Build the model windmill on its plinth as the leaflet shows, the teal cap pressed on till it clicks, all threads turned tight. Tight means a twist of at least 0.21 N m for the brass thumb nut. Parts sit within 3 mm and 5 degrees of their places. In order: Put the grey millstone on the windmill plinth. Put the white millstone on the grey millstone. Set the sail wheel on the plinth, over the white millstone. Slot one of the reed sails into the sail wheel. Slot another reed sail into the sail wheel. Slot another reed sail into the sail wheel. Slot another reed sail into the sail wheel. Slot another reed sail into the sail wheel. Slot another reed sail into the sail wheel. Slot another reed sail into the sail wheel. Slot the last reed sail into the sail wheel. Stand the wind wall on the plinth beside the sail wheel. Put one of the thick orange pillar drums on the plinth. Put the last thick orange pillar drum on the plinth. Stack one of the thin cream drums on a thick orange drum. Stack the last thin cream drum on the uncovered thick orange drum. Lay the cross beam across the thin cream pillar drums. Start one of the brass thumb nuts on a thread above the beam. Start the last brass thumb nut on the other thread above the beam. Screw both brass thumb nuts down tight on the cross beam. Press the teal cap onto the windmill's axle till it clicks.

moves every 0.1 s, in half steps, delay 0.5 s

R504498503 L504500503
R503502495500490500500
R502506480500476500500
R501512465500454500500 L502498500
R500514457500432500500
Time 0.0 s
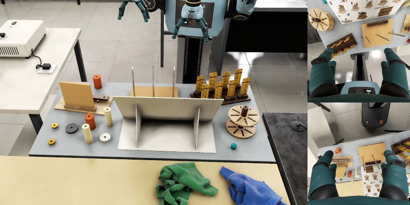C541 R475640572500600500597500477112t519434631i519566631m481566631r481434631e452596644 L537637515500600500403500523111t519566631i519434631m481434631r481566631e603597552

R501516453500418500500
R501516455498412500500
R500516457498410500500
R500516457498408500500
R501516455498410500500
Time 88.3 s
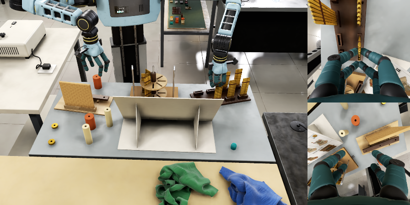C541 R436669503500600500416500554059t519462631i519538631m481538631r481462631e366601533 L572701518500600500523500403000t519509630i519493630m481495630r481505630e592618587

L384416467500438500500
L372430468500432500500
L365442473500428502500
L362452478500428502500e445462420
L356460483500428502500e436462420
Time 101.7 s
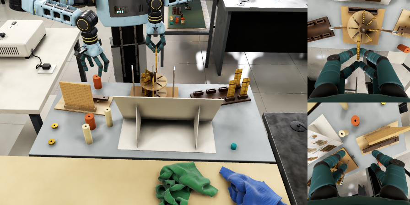C541 R436669503500600500416500554059t519462631i519538631m481538631r481462631e366601533 L499664538502600500400502504000t518507630i519491631m481496630r481505630e571599559

L502508502
L502506502
L502504502
hold
L500502502
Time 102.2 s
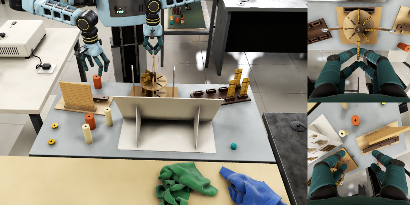C541 R436669503500600500416500554059t519462631i519538631m481538631r481462631e366601533 L498667538500600500400500505000t518507630i519491631m481496630r481505630e571601558

hold
hold
hold
hold
hold
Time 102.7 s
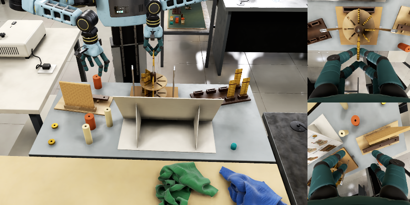C541 R436669503500600500416500554059t519462631i519538631m481538631r481462631e366601533 L498669538500600500400500505000t518507630i519491631m481496630r481505630e571601558

hold
L503500505t501480489i500533477
hold
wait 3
L500504502500500498500
L500510502
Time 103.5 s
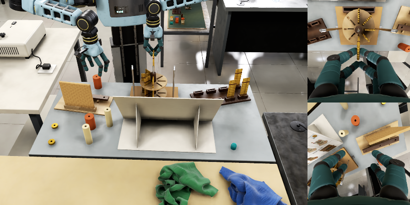C541 R436669503500600500416500554059t519462631i519538631m481538631r481462631e366601533 L499669538500600500400500505000t519507630i519491631m481496630r481505630e571602558

L500514502500498498500
L502516502
L502518502
L502522502
L500530502
L500538502
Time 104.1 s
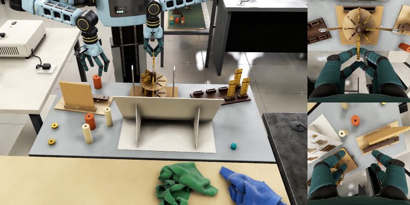C541 R436669503500600500416500554059t519462631i519538631m481538631r481462631e366601533 L499670538501600500400501505000t519507630i519491631m481496630r481505630e571602557

L502556502
L502570502e491530486
L502572502e489528485
L499562504
L501544504
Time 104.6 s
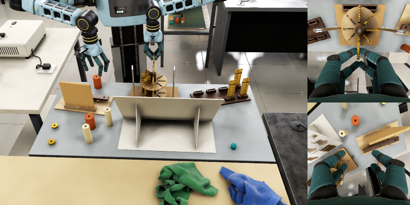C541 R436669504500600500416500554059t519462631i519538631m481538631r481462631e366601533 L499675538501600500400501505000t519507630i519491631m481496630r481505630e571604557

L502530502
L502518502
hold
hold
hold
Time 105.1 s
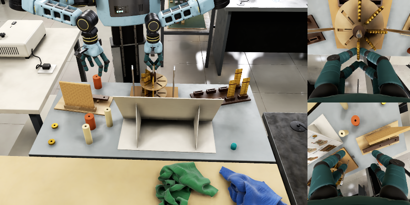C541 R436669503500600500416500554059t519462631i519538631m481538631r481462631e366601533 L499690538501600501400501505000t519507630i519491631m481496630r481505630e569610554

L500498502t500485492i501527484m500523486r500477486
L500496502t500495498i500510496m500508496r500492496
L502494502t500501500i500499500m500499500r500501500
L502488502t500503500i500497500m500497500r500503500
L502472502500502500500t500505500i500495500m500495500r500505500
L506456501500504500500t500509500i500492499m500491500r500508500
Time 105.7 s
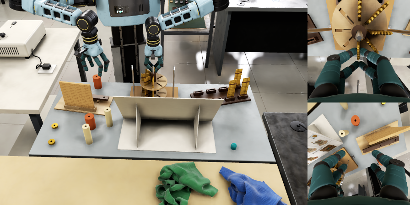C541 R436669503500600500416500554059t519462631i519538631m481538631r481462631e366601533 L499692538501600500400501505000t519507630i519491631m481496630r481506630e569612553

L531442496500514500500i500494500m500491501r500508501
L563438492500526500500
L603444486502540500500t500501500i500499500m500496500
L633458480502552500500m500498500r500502500
L652474475500562500500
